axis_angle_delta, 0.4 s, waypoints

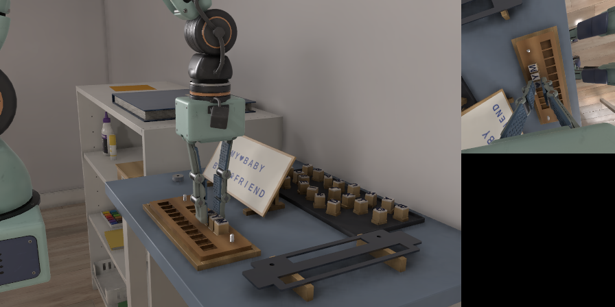R 359 -21 43, -1 0 -100, -100 0 1, 18. Base. Camera 59 -674 333, 44 86 -26, 89 -46 0

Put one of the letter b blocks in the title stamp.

position: 0.2 0.1 1.0; rotation: 0.00 0.00 1.00 1.5; gripper: 3.2
base: 0.0 0.0 0.0
